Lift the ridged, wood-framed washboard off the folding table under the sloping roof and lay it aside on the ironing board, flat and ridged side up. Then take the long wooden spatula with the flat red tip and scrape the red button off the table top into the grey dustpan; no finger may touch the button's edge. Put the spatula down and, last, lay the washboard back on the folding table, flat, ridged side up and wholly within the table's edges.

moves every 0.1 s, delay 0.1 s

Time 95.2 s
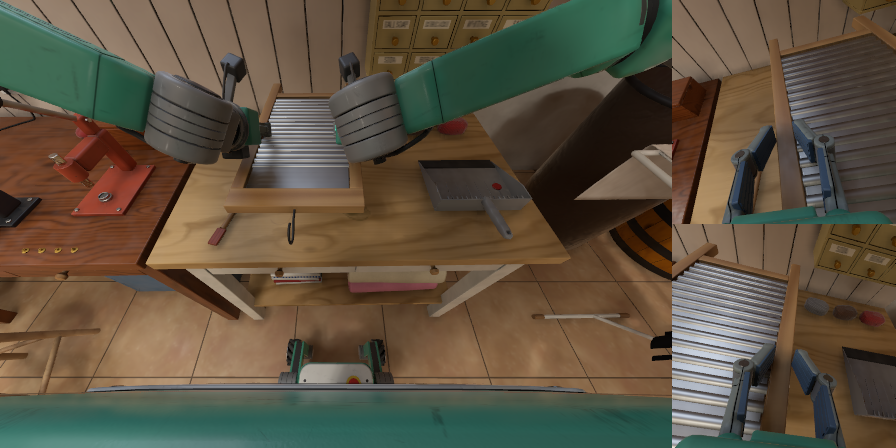C555 R508566355499557582600500500023e588508312 L458567354500557582600501500023e388491296 E500555

R499526529 L499526529
R498532534 L498532534
R498534536 L498533535
R498534537 L498533535
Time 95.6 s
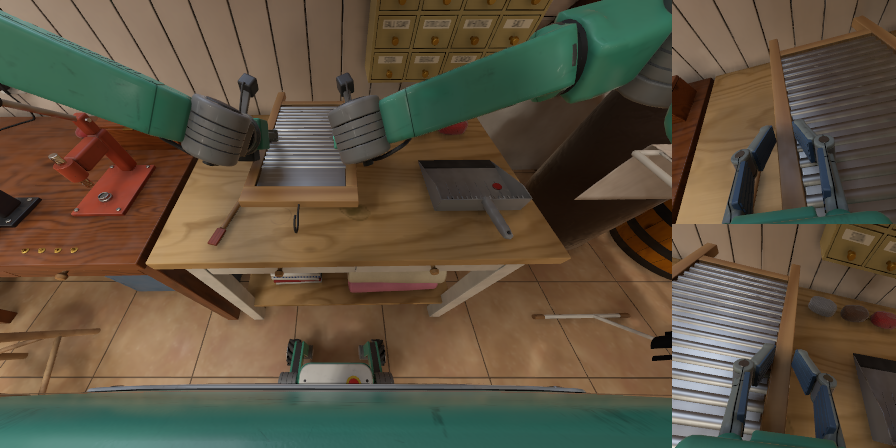C555 R507578367499557582600500500023e586516314 L457579367500557582600501500023e390499301 E500555

R498533537500499500500 L498533535
R498533536 L498533535500499500500
R498533534 L498533533
R499533527 L499533527
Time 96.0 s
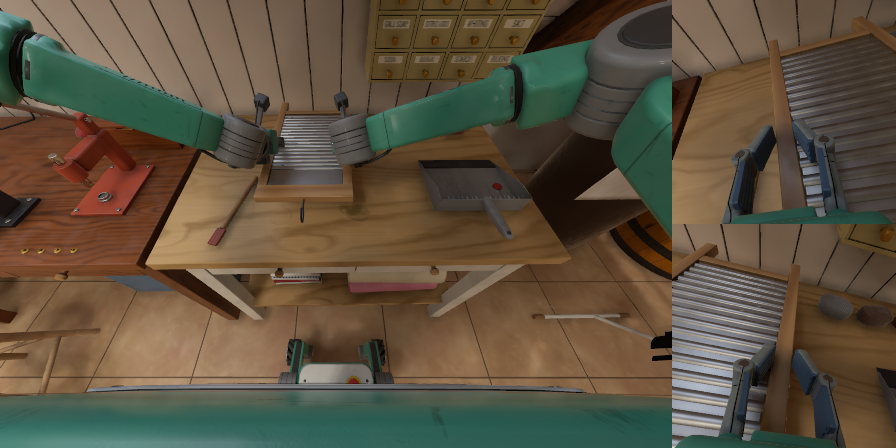C555 R506593383499558582600500501023e582526316 L456594382499558582600501501023e394511307 E500555

R500532519 L499532519
R500530509 L500529509
R500527502 L500526502
R501522498 L501521498
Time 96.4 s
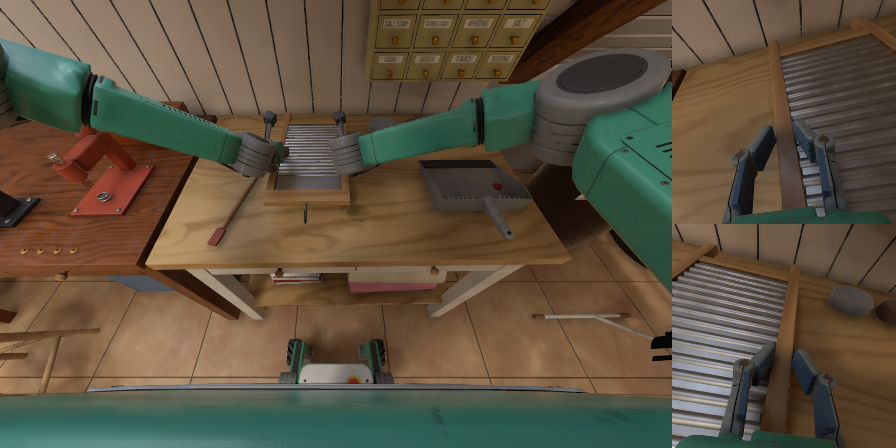C555 R505607391498557582600500502023e577537317 L456608390499558582600501501023e398522311 E500555

R501516498 L501516498
R501510498 L501510499
R501507498 L501507498
R501504498 L501504498
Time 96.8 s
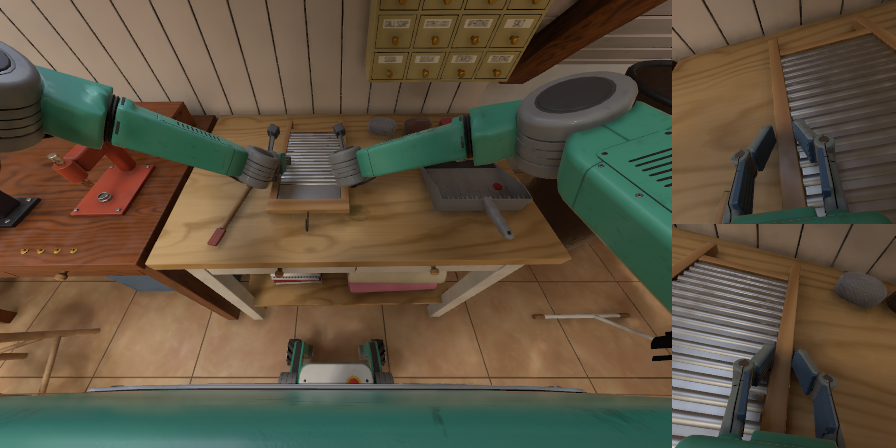C555 R505615391499557582600500501023e575542317 L456615390499557582600501501023e400528312 E500555

R501502498 L501502498
hold
hold
R501498499500500500527 L501499499500500500527
R501497499 L501498499
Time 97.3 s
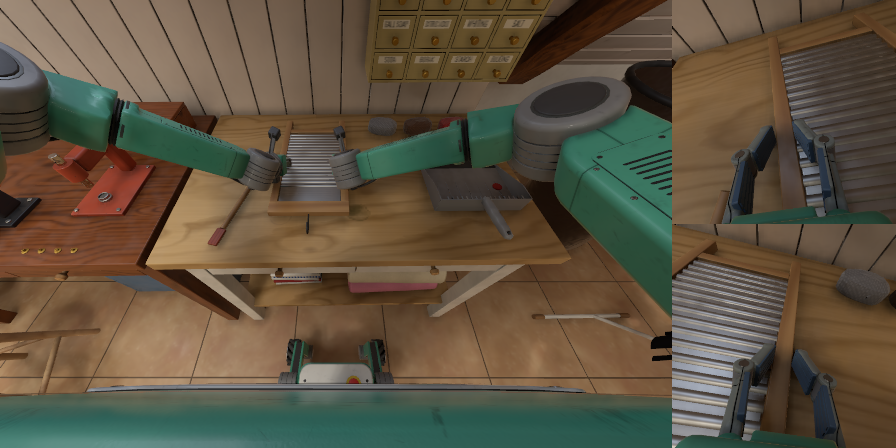C555 R505616391498557582600501501023e575544317 L456616390499557582600501501023e400530313 E500555

L501497499
hold
hold
hold
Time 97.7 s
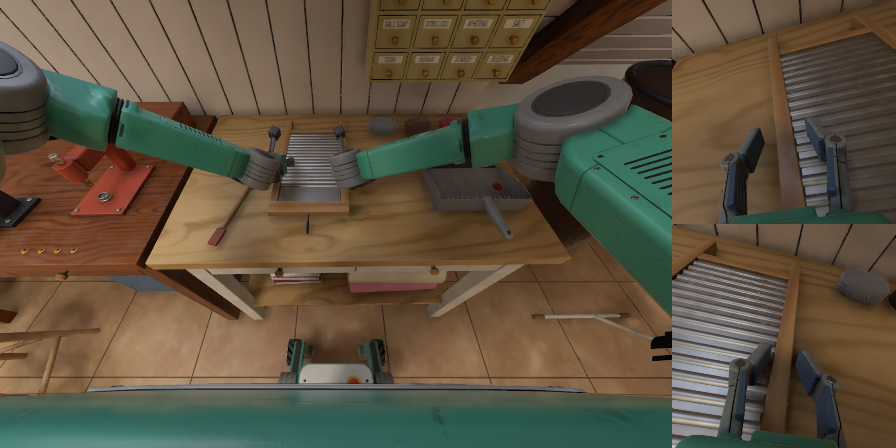C555 R505615391498557582600501501043e575543317 L456616390499557582600501501050e400529313 E500555

hold
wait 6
R501492499 L500493499
R502486499 L500486499e502491500
R503476498 L501475497e499482498
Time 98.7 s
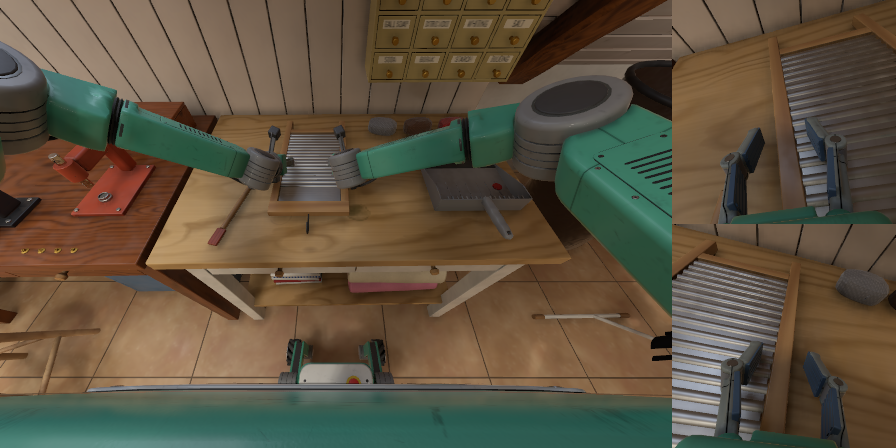C555 R505615391499557582600501501050e575543317 L456615390499557582600501501050e400529313 E500555

R505469495500499500500 L501468494500501500500e496478496
R510464489500497500500 L499463487500502500500
R518466482500495500500 L497463477500503500500
R527467476500492500500 L497462467500505500500
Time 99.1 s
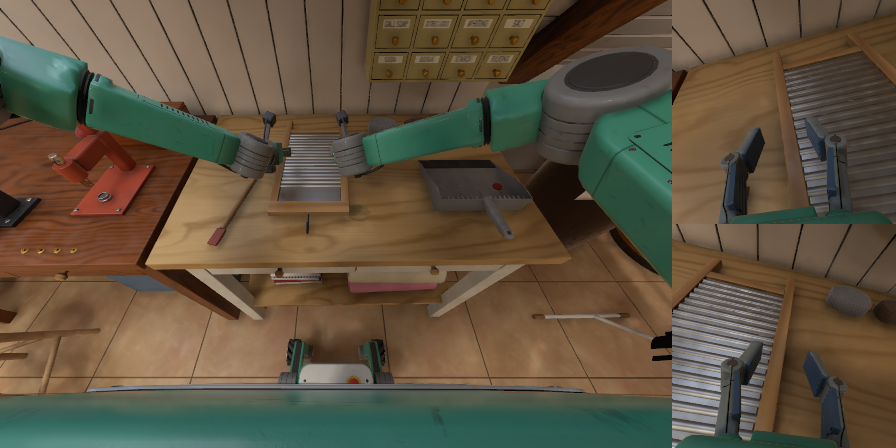C555 R507604389497557582600501503050e580535317 L455604387500557582600501500050e397519311 E500555

R533468470500490500500 L496463460500506500500
R536469468500490500500 L495463457500507500500
R535470467500490500500 L494464457500507500500
R535470467500490499500 L495466459500506500500
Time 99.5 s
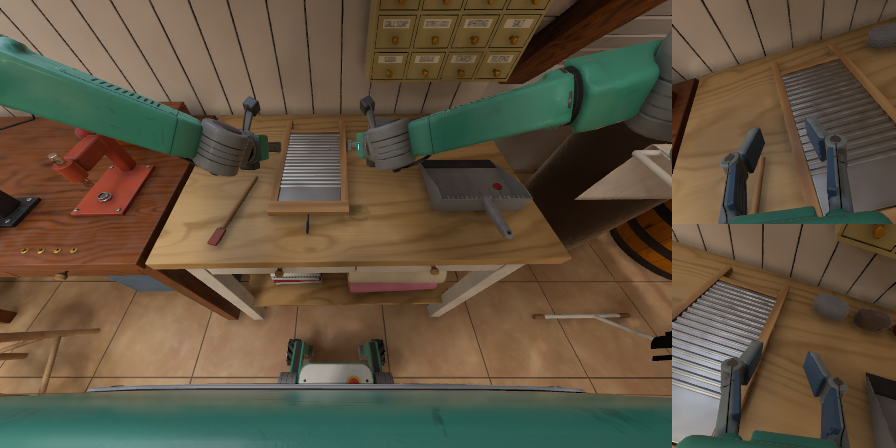C555 R519591378487557581599501516050e600523312 L453589373507557582600500491050e386508303 E500555

R534471468499490500500 L495469462500505500500
R531474471499491500500 L497476472500504500500
R526478476500492500500 L498484482500503500500
R518485484500495500500 L499493492
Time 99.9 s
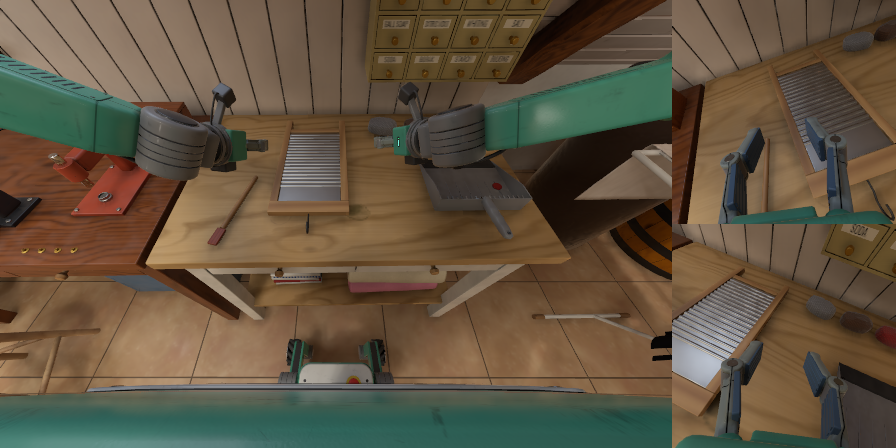C555 R533579365476557578596500529050e620515301 L451577358513557581599500484050e376500293 E500555

R510491491499497500500
hold
R501498499
hold
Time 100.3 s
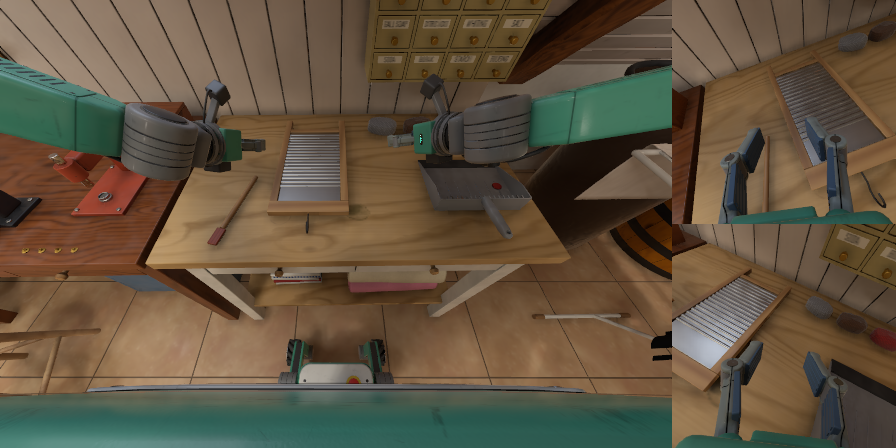C555 R537575361471557577594501534050e627512295 L451575356514557581598500482050e374499291 E500555

L500498498
hold
hold
hold
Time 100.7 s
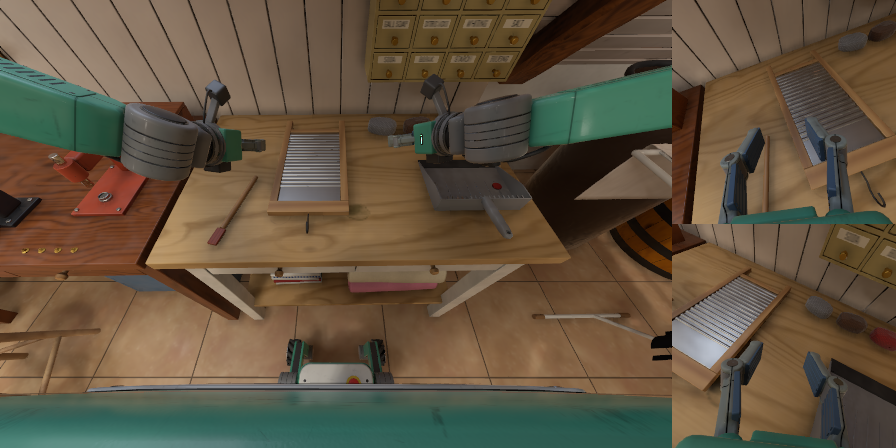C555 R537575361472558577594501534050e627512295 L451575356514557581598500482050e374498291 E500555

hold
hold
hold
hold
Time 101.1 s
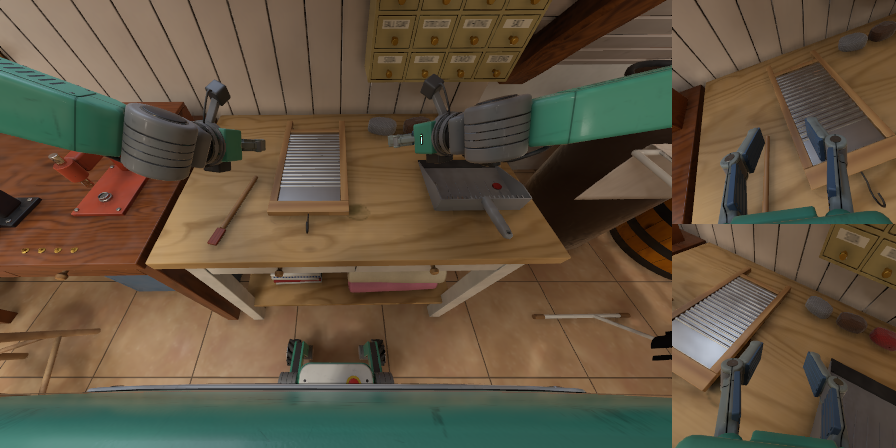C555 R538575361472558577594501534050e627512295 L451575356514557581598500483050e375498291 E500555

hold
hold
hold
hold
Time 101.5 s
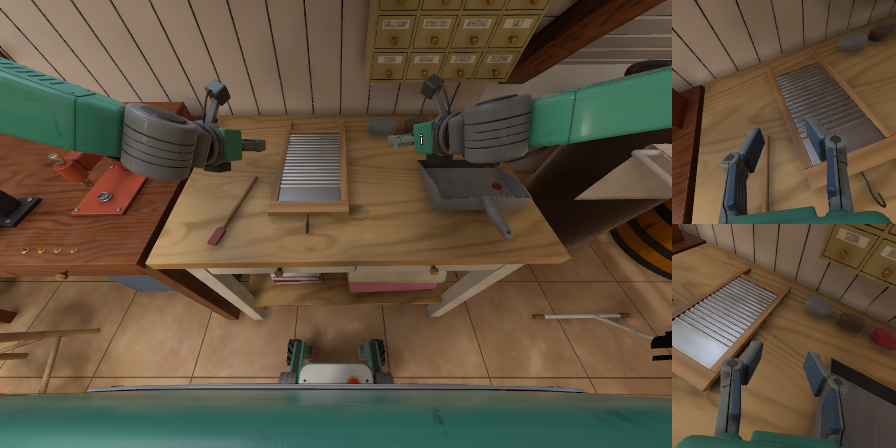C555 R538575361472558577594501534050e627512295 L451575356514557581598500483050e375498291 E500555

done
